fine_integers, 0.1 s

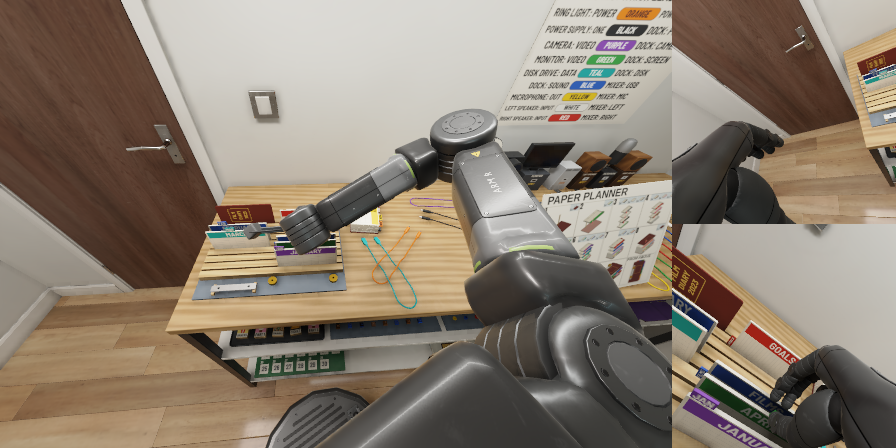R 468 -179 123, 17 -9 -98, 89 -41 19, 9, tips 15 35 124, 24 59 126, 6 59 126, -10 40 66, -22 39 59. L 272 342 476, 0 0 -100, -100 0 0, 96, tips 15 12 123, 21 -106 124, 4 -106 125, -13 -107 122, -28 -104 102. Base. Head -30 44. Camera 76 -40 581, 61 -36 -71, -50 -87 2
46813,-17859,12285,25048,15975,1461,869,1481,3521,12407,2389,5880,12554,630,5900,12567,-1013,4031,6620,-2161,3865,5924,27172,34195,47640,-22197,22217,18,9600,1503,1198,12309,2111,-10565,12424,400,-10619,12530,-1256,-10691,12154,-2816,-10436,10223,0,0,0,-5190,7657

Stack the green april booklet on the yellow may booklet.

46741,-17868,11749,25049,15973,1455,841,1493,3556,12414,2387,5886,12554,628,5906,12565,-1019,4028,6565,-2130,3857,5909,27166,34192,47639,-22190,22211,30,9600,1503,1197,12309,2111,-10565,12424,400,-10618,12530,-1256,-10691,12154,-2816,-10435,10223,-6,-17,-3,-5198,7656
